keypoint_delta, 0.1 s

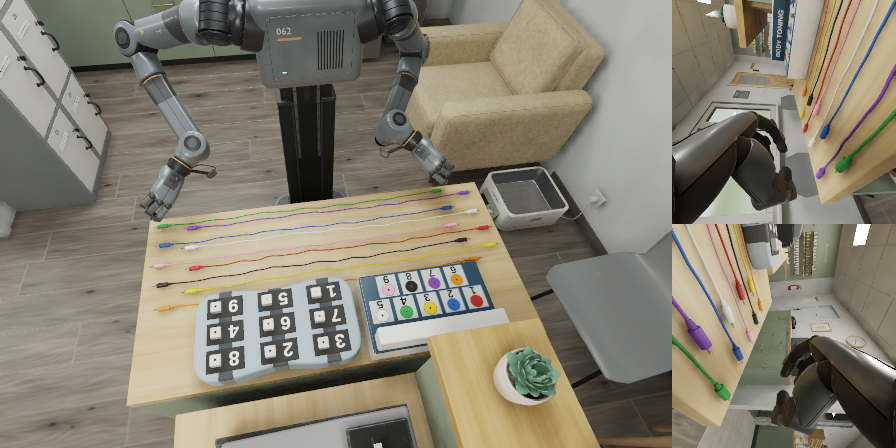R -495 847 581, -74 63 -21, 8 -23 -97, 9, tips 17 28 107, 25 64 109, 6 44 75, -13 40 67. L 359 849 739, 76 65 9, -29 22 93, 10, tips 17 -28 108, 26 -65 109, 6 -44 75, -13 -40 67. Base. Camera 945, 2 84 54, 100 -3 0

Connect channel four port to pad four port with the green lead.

R499504503501500505501498496t500499500i500500500m500500500r500500500 L499504504498500504500499496t500501500i500499500m500500500r500500500
